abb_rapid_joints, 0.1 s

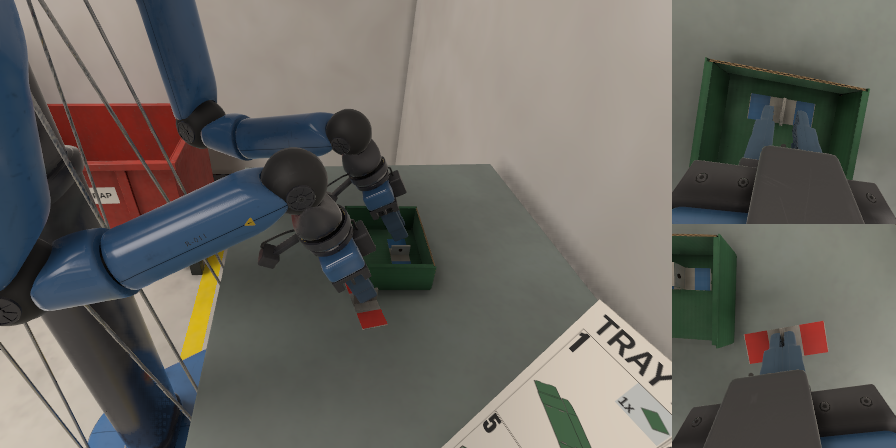R joints -11 -21 132 0 -85 1, 388 -160 109, 43 7 -90, 17 -99 0, 3. L joints -31 -1 106 -13 -81 27, 484 29 74, 47 -3 -88, -6 -100 0, 24. Torso joints 769. Base. Camera 300 -562 544, 8 79 -61, 100 -9 3
T_ROB_R: MoveAbsJ [-10.6,-20.8,131.8,-0.4,-85.2,0.8], vmax, fine, tool0;
T_ROB_R: g_MoveTo 3.2;
T_ROB_L: MoveAbsJ [-31.0,-0.5,106.4,-12.7,-80.9,26.6], vmax, fine, tool0;
T_ROB_L: g_MoveTo 24.2;
Set_torso [769.1];
Set_base [0.0,0.0,0.0];

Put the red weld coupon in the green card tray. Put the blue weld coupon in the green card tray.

T_ROB_R: MoveAbsJ [-14.3,-20.1,131.3,-2.8,-85.2,5.1], vmax, fine, tool0;
T_ROB_R: g_MoveTo 0.0;
T_ROB_L: MoveAbsJ [-30.6,-2.1,112.8,-12.6,-85.7,25.6], vmax, fine, tool0;
T_ROB_L: g_MoveTo 33.2;
Set_base [-0.1,0.1,0.0];
